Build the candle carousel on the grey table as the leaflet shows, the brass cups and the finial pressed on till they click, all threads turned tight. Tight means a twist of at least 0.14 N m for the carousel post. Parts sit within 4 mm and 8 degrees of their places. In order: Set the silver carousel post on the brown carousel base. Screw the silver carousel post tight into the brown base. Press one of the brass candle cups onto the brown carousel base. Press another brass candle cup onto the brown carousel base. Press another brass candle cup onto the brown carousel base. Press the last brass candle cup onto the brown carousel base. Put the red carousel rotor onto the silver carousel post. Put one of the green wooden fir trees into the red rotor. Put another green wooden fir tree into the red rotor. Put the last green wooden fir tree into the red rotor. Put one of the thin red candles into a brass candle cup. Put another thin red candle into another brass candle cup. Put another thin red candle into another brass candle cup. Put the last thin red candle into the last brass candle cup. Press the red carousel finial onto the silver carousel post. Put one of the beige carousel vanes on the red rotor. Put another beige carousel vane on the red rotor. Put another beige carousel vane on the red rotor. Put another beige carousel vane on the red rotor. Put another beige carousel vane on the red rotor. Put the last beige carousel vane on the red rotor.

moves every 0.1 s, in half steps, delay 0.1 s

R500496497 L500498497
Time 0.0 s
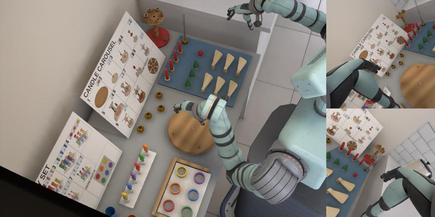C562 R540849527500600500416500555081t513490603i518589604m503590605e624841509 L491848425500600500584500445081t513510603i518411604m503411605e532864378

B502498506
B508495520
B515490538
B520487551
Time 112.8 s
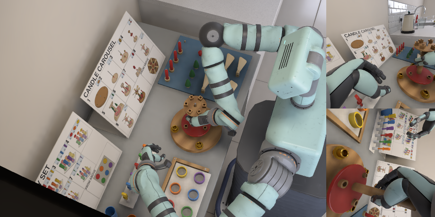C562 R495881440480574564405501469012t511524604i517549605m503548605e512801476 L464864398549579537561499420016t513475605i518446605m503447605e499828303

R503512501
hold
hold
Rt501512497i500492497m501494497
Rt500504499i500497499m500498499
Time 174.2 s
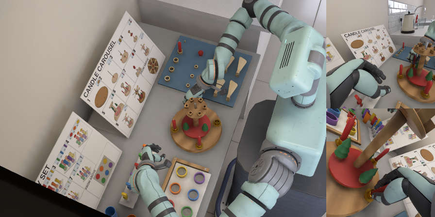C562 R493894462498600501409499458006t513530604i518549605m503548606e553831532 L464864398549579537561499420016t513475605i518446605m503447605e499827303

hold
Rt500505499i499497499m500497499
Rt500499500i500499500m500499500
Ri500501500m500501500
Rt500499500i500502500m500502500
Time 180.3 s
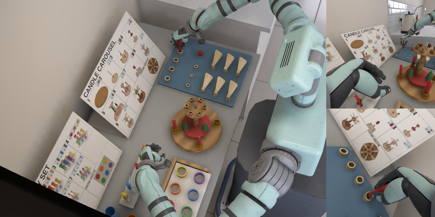C562 R481892533500600500400500504006t513530605i518549606m503550606e571813542 L464864398549579537561499420016t513475605i518446605m503447605e499827303

R560438425498462501500t500511496i500492497e544450510
R570448409498452501500
R573460402498444501500
R574470397497440499500
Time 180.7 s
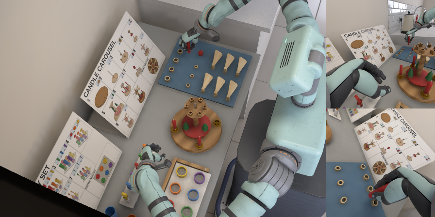C562 R492881519498600500402499479006t513530604i518548605m504550605e578805544 L464864398549579537561499420016t513475605i518446605m503447605e499827303

R570476394497438499500
R565484390497436499500
R561488387497434499500
R556494382497434499500
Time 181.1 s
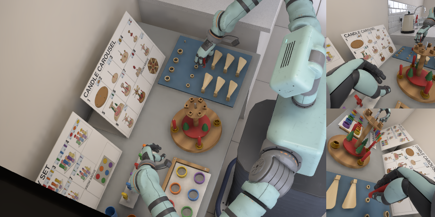C562 R508876494498600499426498433006t512530604i519548605m504550605e582802544 L464864398549579537561499420016t513475605i518446605m503447605e499827303

R548500379496438499500
R539506378496442501500t502511497m500495498
R530512377498444501500e408542480
R515520382497452499500e395548467
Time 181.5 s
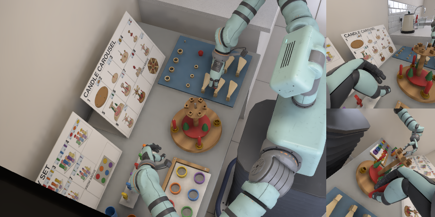C562 R518877468498600498463497407006t513530605i519548605m503550605e567810542 L464864398549579537561499420016t513475605i518446605m503447605e499827303

R504526392497460499500e398550458
R496532417498472501500
R492536441498482501500
R493534469498492501500
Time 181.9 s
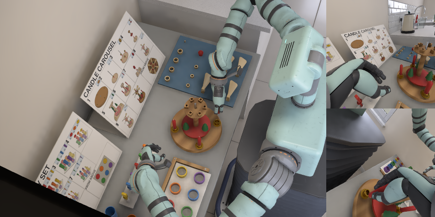C562 R518884447500600497489497401006t513530605i519548605m503549605e549820532 L464864398549579537561499420016t513475605i518446605m503447605e499827303

R499528490
R502514499
hold
R503498501
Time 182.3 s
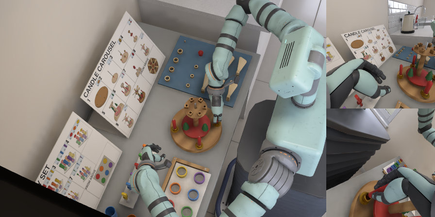C562 R517889444500600496491496400006t513530605i519548605m503549605e547823531 L464864398549579537561499420016t513475605i518446605m503447605e499827303

hold
hold
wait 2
R503498503
hold
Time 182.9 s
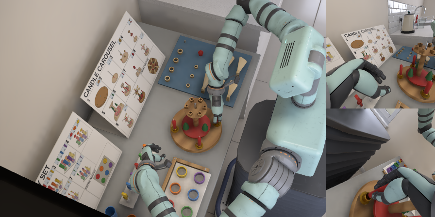C562 R517889444500600496491496400006t513530605i519548605m503549605e548823531 L464864398549579537561499420016t513475605i518446605m503447605e499827303

hold
hold
R502498499503500501500
R504500499505500502500
R504502501505500502500
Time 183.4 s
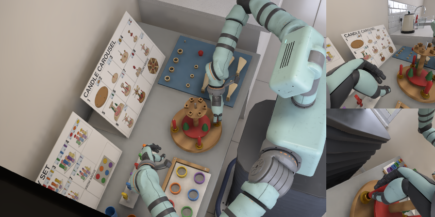C562 R517890444499600497491497400006t513530605i519548605m503549605e547823531 L464864398549579537561499420016t513475605i518446605m503447605e499827303

R503506501
R502508499
R502508499
R503508501
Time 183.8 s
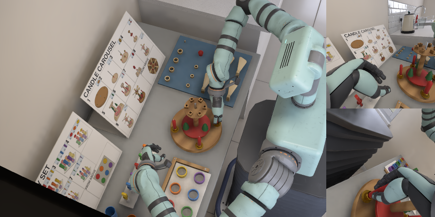C562 R517891444499600499491499400006t513530605i519548605m503549605e547825530 L464864398549579537561499420016t513475605i518446605m503447605e499827303

R503508501
R504508501
R504508501
R502506499
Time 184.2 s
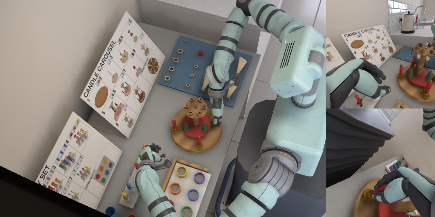C562 R517894445499600499491499400006t513530605i519548605m503549605e547826530 L464864398549579537561499420016t513475605i518446605m503447605e499827303

hold
hold
Rt501509497i499495498m500497498
Rt500503499i500498499m500499499
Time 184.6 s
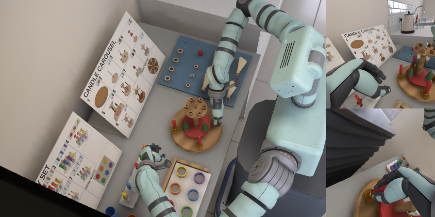C562 R517894444499600499491499400006t513530605i519548605m503549605e547826530 L464864398549579537561499420016t513475605i518446605m503447605e499827303

Rt500499500i500501500m500501500
Rt500499500i500501500m500501500
R503498501t500498500i500502500m500502500
Rt500498500i500502500m500503500
Rt500494500i500506500m500506500
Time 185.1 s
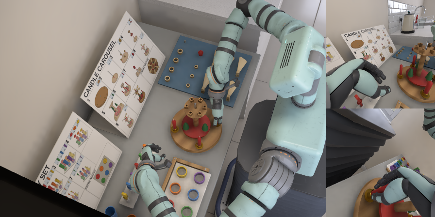C562 R517895444499600499491499400010t513528605i519550605m503551605e547826530 L464864398549579537561499420016t513475605i518446605m503447605e499827303

Rt500491500i500510500m500509500
Ri499508500m500507500
hold
hold
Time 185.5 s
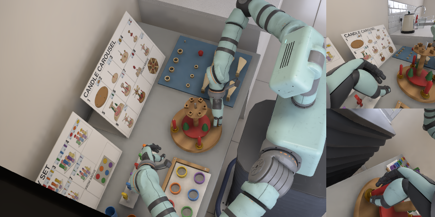C562 R517895445499600499491499400027t513519605i518559605m503560605e547826530 L464864398549579537561499420016t513475605i518446605m503447605e499827303

hold
R504498501
R520494497
R540492499
R555496517
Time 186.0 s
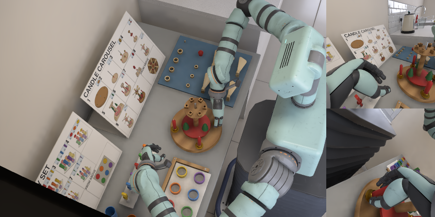C562 R520894444498600499491499400029t513519605i518560605m503560605e549827531 L464864398549579537561499420016t513475605i518446605m503447605e499827303

R558500539500502500500
R550502569500514500500
R537504597500530500500t500498500i500502500m500501500
R515500614500546500500t500496500i500504500m500504500
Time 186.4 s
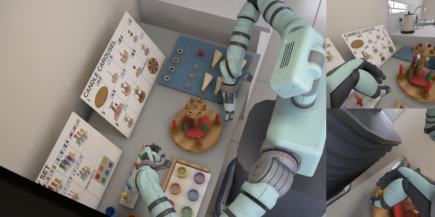C562 R530894453498600499486499401029t513519605i518560605m503560605e561824538 L464864398549579537561499420016t513475605i518446605m503447605e499827303

R496492620500556500500
R479488620501564497500
R464484619501572497500
R454482614502574499500
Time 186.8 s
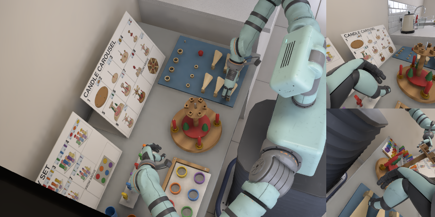C562 R528893482499600500442499419036t512515605i518564605m503564605e588810545 L464864398549579537561499420016t513475605i518446605m503447605e499827303

R449482612502576499500
R442484610500576500500
R438488607501572502500
R438496605503566501500
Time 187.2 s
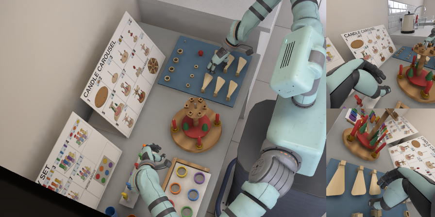C562 R517890507500600500407500463037t512515605i518564605m503564605e593808545 L464864398549579537561499420016t513475605i518446605m503447605e499827303

R439502598502558499500
R449512582503546501500
R462520565503532501500
R477526542503520501500
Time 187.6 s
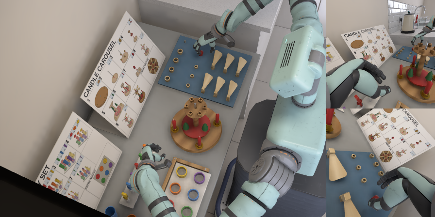C562 R505892527501600500400501501037t512515605i518564605m503564605e589813545 L464864398549579537561499420016t513475605i518446605m503447605e499827303

R489524523501510502500
R496514508
R500504500
hold
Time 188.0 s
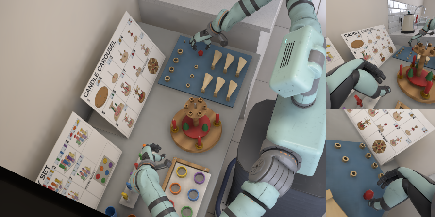C562 R503896532500600500400500508037t512515605i518564605m503564605e588816544 L464864398549579537561499420016t513475605i518446605m503447605e499827303

hold
hold
hold
R501496497
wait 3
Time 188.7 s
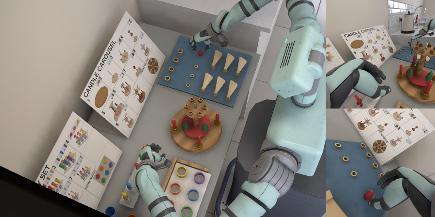C562 R502897531500600500400500508037t512515605i518564605m503564605e588816544 L464864398549579537561499420016t513475605i518446605m503447605e499827303

R501514497500502500500
R501530497
R504530499
R502522499t500505500i500497500m500497500
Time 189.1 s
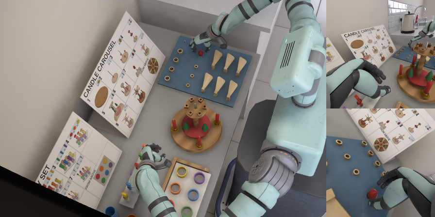C562 R502902531500600500400500509037t512515605i518564605m503564605e587820544 L464864398549579537561499420016t513475605i518446605m503447605e499827303

R501512497t500507500i500495500m500495500
Rt500507500i500495500
Rt500506500i500495500m500495500
Rt500505500i500495500m500495500
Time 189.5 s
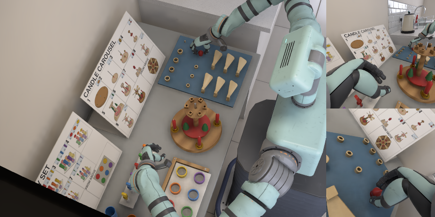C562 R502904531500600500400500509024t513522605i518558605m503559605e587821544 L464864398549579537561499420016t513475605i518446605m503447605e499827303

Rt500505500i500495500m500495500
Rt500505500i500494500m500495500
Rt500502499i500499500m501500500
Rt500507498i500497499m501499500
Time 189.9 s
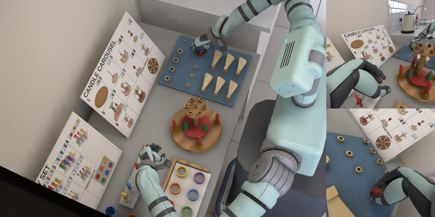C562 R502904531500600500400500509018t513524605i518554606m503555606e587821544 L464864398549579537561499420016t513475605i518446605m503447605e499827303

Rt501513496i500494498m500497499
R502494499t501515495i499491497m500495498
R502478499
R501456496i499490497m500494498
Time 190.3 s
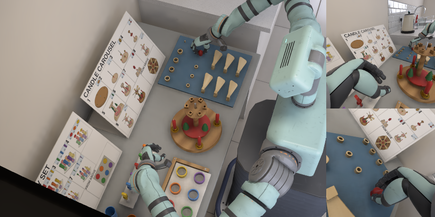C562 R502902531500600500400500509016t513527604i518554605m503556605e587820544 L464864398549579537561499420016t513475605i518446605m503447605e499827303

R498430484
R496410465
R493402445e494452502
R489402427
